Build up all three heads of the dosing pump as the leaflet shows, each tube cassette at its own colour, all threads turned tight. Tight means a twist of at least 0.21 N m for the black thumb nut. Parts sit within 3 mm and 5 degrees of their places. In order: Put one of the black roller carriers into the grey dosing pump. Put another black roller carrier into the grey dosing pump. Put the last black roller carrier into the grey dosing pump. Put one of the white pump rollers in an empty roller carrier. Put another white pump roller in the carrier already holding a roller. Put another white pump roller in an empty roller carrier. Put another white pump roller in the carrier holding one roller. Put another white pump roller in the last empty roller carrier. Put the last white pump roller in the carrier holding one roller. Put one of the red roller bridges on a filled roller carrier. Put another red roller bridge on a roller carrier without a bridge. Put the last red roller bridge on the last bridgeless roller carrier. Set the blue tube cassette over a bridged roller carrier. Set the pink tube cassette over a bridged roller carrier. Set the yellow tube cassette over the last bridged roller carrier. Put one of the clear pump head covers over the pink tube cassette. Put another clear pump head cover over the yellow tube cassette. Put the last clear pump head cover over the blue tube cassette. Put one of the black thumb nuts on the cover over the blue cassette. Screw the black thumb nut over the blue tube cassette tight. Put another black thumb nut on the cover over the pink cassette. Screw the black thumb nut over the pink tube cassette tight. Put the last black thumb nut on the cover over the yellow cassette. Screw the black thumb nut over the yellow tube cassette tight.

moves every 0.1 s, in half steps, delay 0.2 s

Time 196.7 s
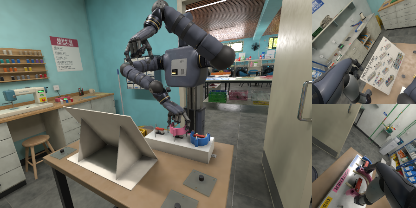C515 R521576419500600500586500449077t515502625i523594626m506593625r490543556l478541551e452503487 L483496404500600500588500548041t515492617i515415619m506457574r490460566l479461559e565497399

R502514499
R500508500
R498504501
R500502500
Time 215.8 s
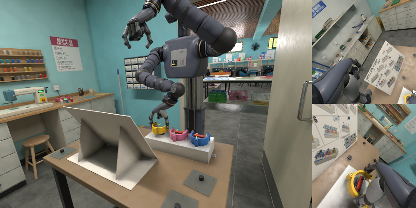C515 R498579432499600499414499551076t515501624i523592625m506593625r490543556l478542551e476514482 L483480404500600500588500548041t515492617i515415619m506457574r490460566l479461559e565482399

R500502500
R500502500
R502504499
R502506499
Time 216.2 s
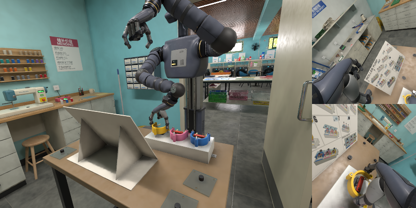C515 R498579432499600499414499551076t515501624i523592625m506593625r490543556l478542551e476514482 L483480404500600500588500548041t515492617i515415619m506457574r490460566l479461559e565482399

R500508500
hold
hold
hold
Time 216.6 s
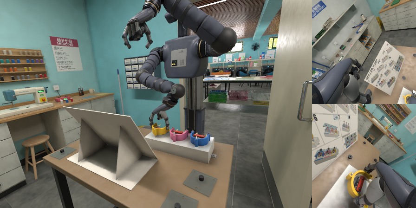C515 R498580432499600499414499551076t515501624i523592625m506593625r490543556l478542551e476515483 L483481404500600500588500548041t515492617i515415619m506457574r490460566l479461559e565482399

R500502500
R500506500
R502506499
R502506499
R500506500
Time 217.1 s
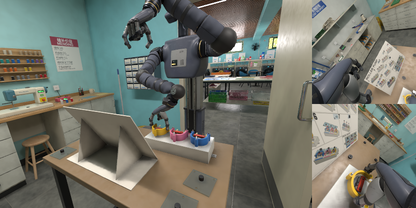C515 R498581432499600499414499551076t515501624i523592625m506593625r490543556l478542551e477515483 L483480404500600500588500548041t515492617i515415619m506457574r490460566l479461559e565482399

R500508500
R500506500
R502504499
hold
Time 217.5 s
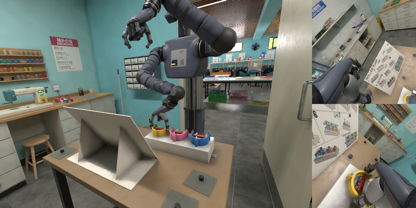C515 R498583432499600499414499551076t515501624i523592625m506593625r490543556l478542551e477516483 L483480404500600500588500548041t515492617i515415619m506457574r490460566l479461559e565482399

R500502500
hold
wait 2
Lt501502502i501497502m500500504
Lt501508506i503490506m499498521
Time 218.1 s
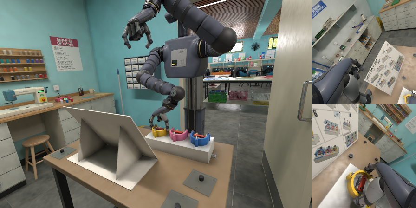C515 R498583432499600499414499551076t515501624i523592625m506593625r490543556l478542551e477516483 L483480404500600500588500548041t515492617i515415619m506457574r490460566l479461559e565482399

Lt501514507i506484506m499477542
Lt498515504i507487504m500445545
Lt500511501i506491500m501446529
Rt500516501i500491501 Lt501507499i503496499m501463510
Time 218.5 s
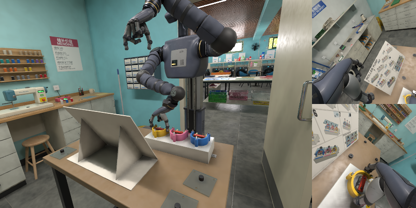C515 R498583432499600499414499551076t515501624i523592625m506593625r490543556l478542551e477516483 L483480404500600500588500548082t515507624i522397625m505423623r490460566l479461559e565482399

Lt501504499m501482500
hold
Lt499501500
Rt500515500
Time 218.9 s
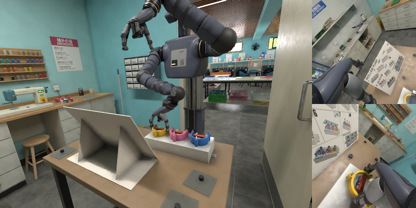C515 R498583432499600499414500551076t515501625i523592626m506593625r490543556l478542551e477516483 L483480404500600500588500548096t516512623i523394624m506394626r490460566l479461559e565482399

Rt500507500i500496500m500496500
Rt500499500i500501500m500501500
Rt500498500i500502500m500502500
Rt500497500i500503500m500503500
Ri500503500m500503500
hold
Rt500499500i500502500m500502500r500498503l500499501
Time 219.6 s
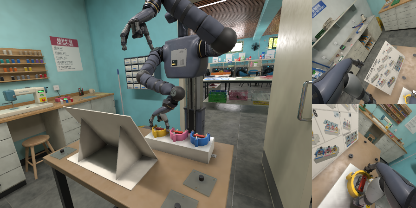C515 R498583432499600499414500551084t515497624i524596626m506597625r490543556l478542551e477516483 L483480404500600500588500548096t515512623i523394624m506394625r490460566l479461559e565482399

Rt500499500r500498506l501498505
R500498500t500499500i500501500r500498506l500498504
R500496500t500499500i500501500r500500503l501498506 Lt500499500i500501501
R500486500500498500500r500500502 L505504497t500491502i500514502m500509500
R498472501500496500500r500500502l501500504 L513512491t500487501i500516501m500511500
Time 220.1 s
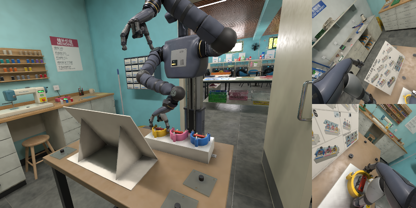C515 R498583432499600499414500551087t515496624i524598626m506598625r490540562l478540556e477516483 L483480404500600500588500548096t515512623i523394624m506394625r490460566l479461559e565482399

R488456502500492500500r500500502l500500502e471474497 L522530481500502500500t500485501m500511500
R471444502500484500500r500500502e454462500 L531550474t500489500i500509499m500512500
R450438500502476499500r500500502e438450507 L536570469500502500500t500489500i500512500m500512500
R432434501502472499500e425448518 L541584466500502500500t500488500i500513500m500512500
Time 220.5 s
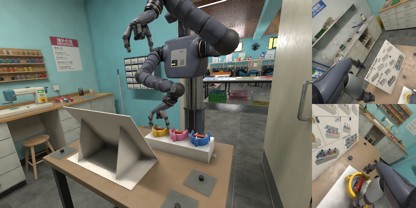C515 R495574433499600499411500545088t515495624i524598626m506598625r490540564l478539559e471511483 L487487400500600500588500548072t515496625i523411625m506407626r490460566l479461559e571486397

R420434503500472500500e420442525 L543592465500504500500t500489500i500512500m500512500
R413438504500470500500e424418523 L543592465500504500500t500490500i500512500m500512500
R413440507501470502500e427400529 L543590465t500491500i500505500m500512500
R413440511503470501500e432414539 L544592464500502500500t500491500i500505500m500506500
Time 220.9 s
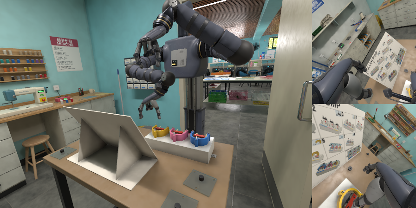C515 R479560433499600499403500524088t515495624i524598626m506598625r490540566l478539559e455497487 L496506392500600500589500545043t515484625i523427625m506423626r490460566l479461559e587498398

R417440518502470499500e432434555 L543592463500504500500t500497500m500505500
R418440524502470499500e431444570 L543592463500504500500t500497500
R418440533500470500500e436446576 L544592464t500497499i500502500m500504499
R422440540500470500500 L543592465500502500500t500499500i501500500m500501500
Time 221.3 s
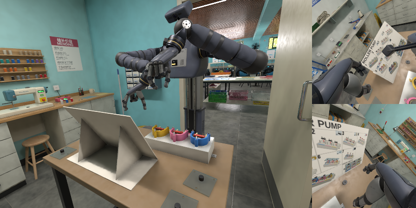C515 R461547436500600500400500502088t515495624i524598626m506598625r490540566l478539559e440481499 L505526384500600500590500543030t515477625i523432625m506431626r490460566l479461559e602506401

R427440546500470500500 L543592465500504500500t500499500
R431440553500470500500 L544592464i500499500m500499500
R434442559500470500500 L544592464500502500500
R437442560501472502500 L544592464500504500500
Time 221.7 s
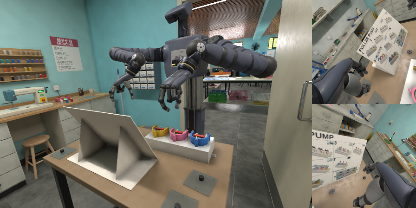C515 R446536444500600499402500482088t515495624i524598626m506598625r490540566l478539559e428472519 L513543378500600500591500541028t515475624i524432625m506432625r490460566l479461559e613510406

R442448557503474501500 L544592464
R448458551502476499500 L543592463498502501500
R459474538500482500500 L542592464498502501500
R471490527500488500500 L542592464500504500500
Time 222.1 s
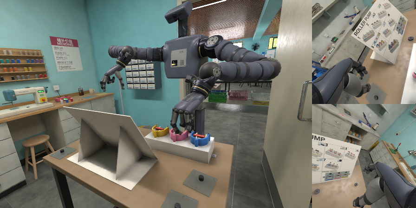C515 R433525457500600500407500462088t515495624i524598626m506598625r490540566l478539559e422467542 L523563370500600501592499540028t515475624i524432625m506432625r490460566l479461559e619513410

R484500516500492500500 L537586468
L531578474
L522562481497502499500
L513544491
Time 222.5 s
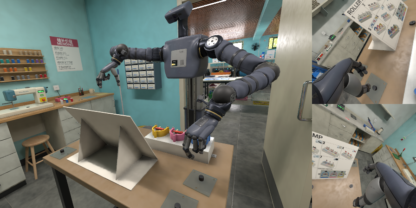C515 R428522462500600500411500454088t515495624i524598626m506598625r490540566l478539559e421468550 L531582363500600501593500538028t515475624i524432625m506432625r490460566l479461559e619518412

L505524497
L502510499500500500500
hold
hold
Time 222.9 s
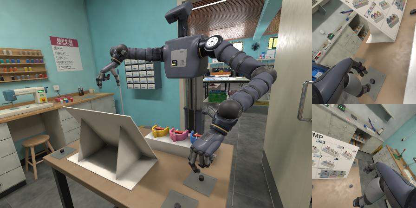C515 R428522462500600500411500454088t515495624i524598626m506598625r490540566l478539559e421468549 L534590361500600500593500537028t515475624i524432625m506432625r490460566l479461559e618520413

hold
hold
L498518501
L498536501500498500500
L499544503
